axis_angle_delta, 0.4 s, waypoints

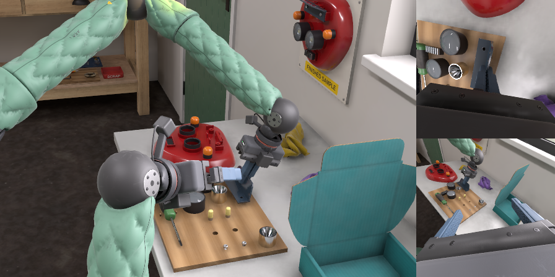R 653 8 1091, 44 79 -43, 87 -26 42, 110. L 709 444 829, -38 2 -92, 86 38 -34, 3. Camera 741 -808 1608, -9 88 -47, 99 12 4

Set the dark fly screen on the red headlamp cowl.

right position: 0.0 0.0 0.0
left position: -0.6 1.8 6.0; rotation: 0.36 -0.93 0.00 0.1; gripper: 0.0
